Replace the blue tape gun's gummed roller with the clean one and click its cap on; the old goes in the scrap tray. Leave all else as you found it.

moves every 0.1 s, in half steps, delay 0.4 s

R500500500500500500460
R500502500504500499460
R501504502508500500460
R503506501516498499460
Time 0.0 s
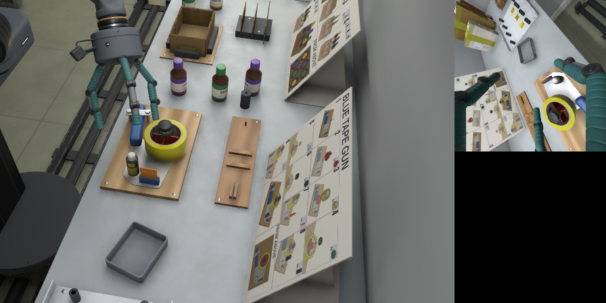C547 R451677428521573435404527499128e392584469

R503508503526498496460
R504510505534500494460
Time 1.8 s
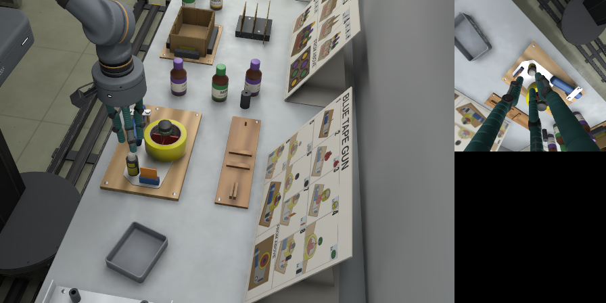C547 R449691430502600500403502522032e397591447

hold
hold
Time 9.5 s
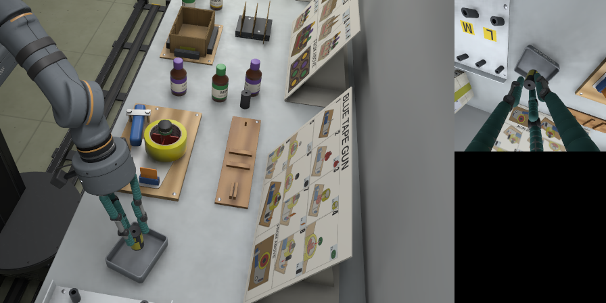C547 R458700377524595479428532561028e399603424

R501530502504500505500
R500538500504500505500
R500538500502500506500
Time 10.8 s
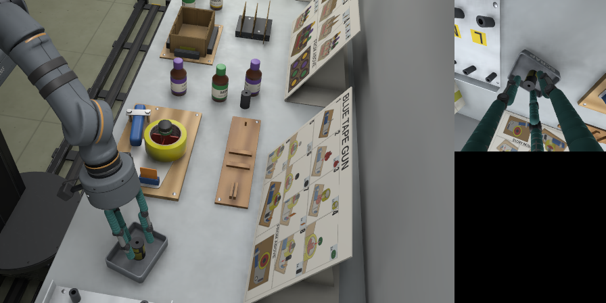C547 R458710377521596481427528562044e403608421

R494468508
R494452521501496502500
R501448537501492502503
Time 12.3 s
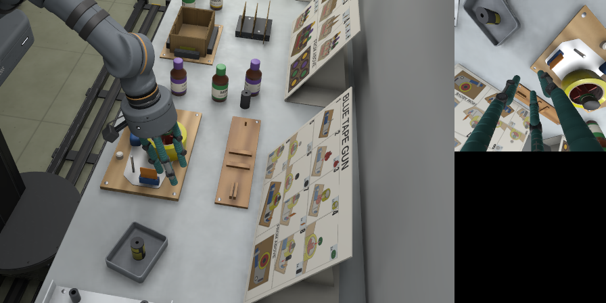C547 R476697421523597495405523522047e409600443

R546496601503468497500
R546496599503468497500e528520535
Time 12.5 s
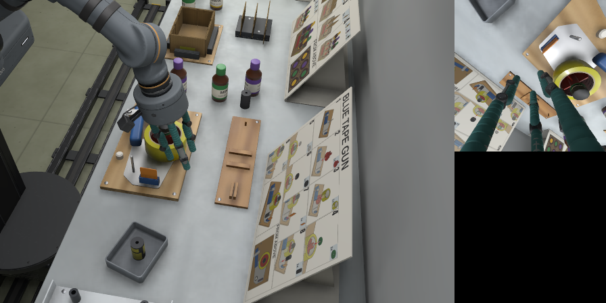C547 R481697432524597498404524511047e412600447

R546496601503468495500
R546494599502468493500
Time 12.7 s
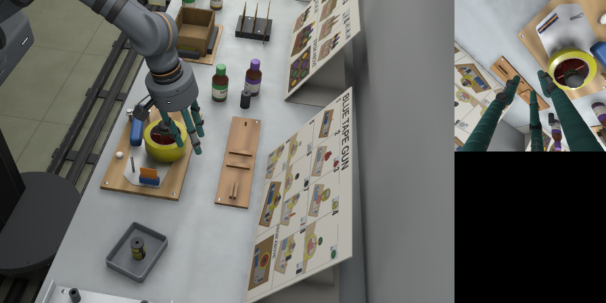C547 R486696443525597502403525500047e415601452

R546494601502468493500
R546496599502468493500
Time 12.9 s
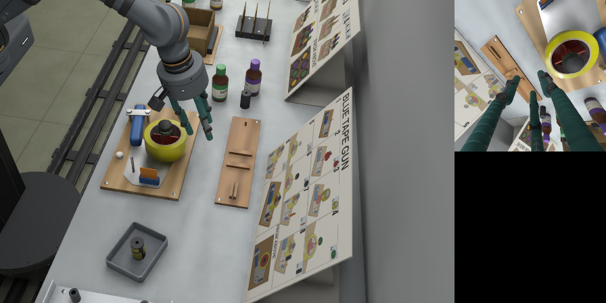C547 R491696453525597506404525488047e418603456

R548494598502468493500
R545496595502470493500
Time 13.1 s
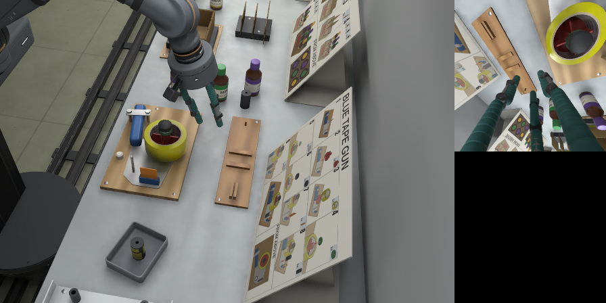C547 R496695464526596510407528477047e421605461

R542506585501472491500
R536518568501474491500
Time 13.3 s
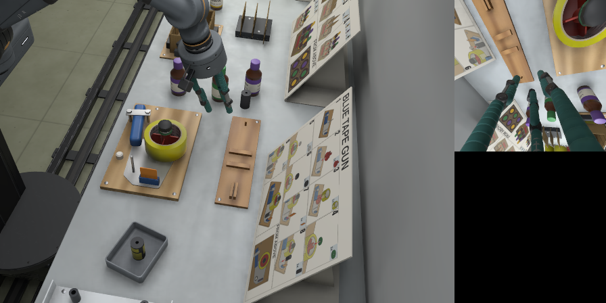C547 R501695475527596513411529466047e425607465

R526524544500480494500
R517526522501486496500
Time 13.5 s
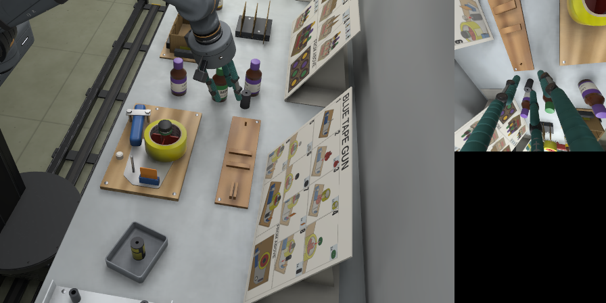C547 R506694485527595517416531456047e429610471

R509518508501492496500
R505510503
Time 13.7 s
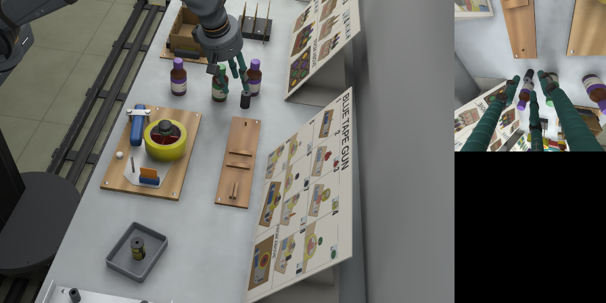C547 R510696493527594520422534448047e432614474

hold
R501502502
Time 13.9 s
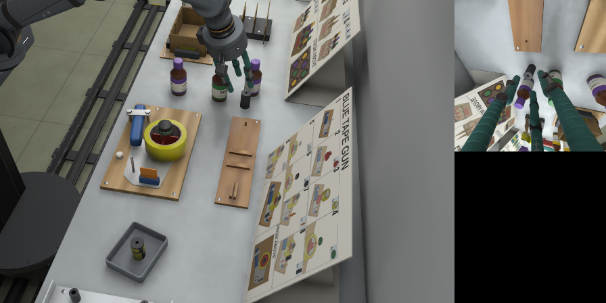C547 R512699496527594521425535443047e434616476

R500502500
hold
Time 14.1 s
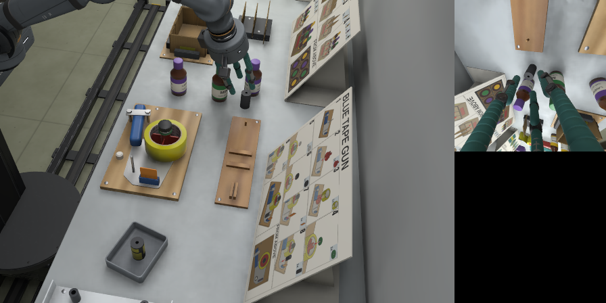C547 R512700496528593522426535442047e435617476

hold
hold
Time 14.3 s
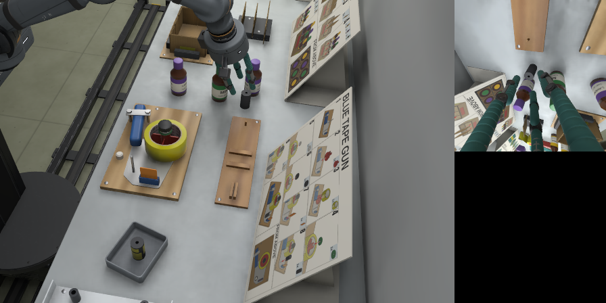C547 R512700496528593522426536442047e435617476

hold
R504514501
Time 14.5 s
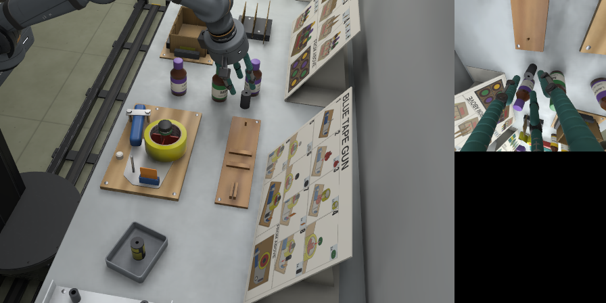C547 R512701496528593522426536443047e435617476

R511530503
R516544505
R515546508500498500460
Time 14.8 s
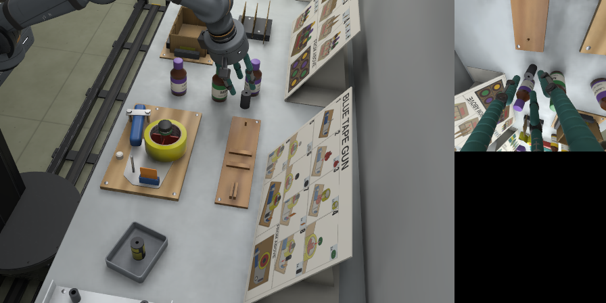C547 R512701496528593522426536443047e435617476

R511534507499500498460
R508520504499500498460
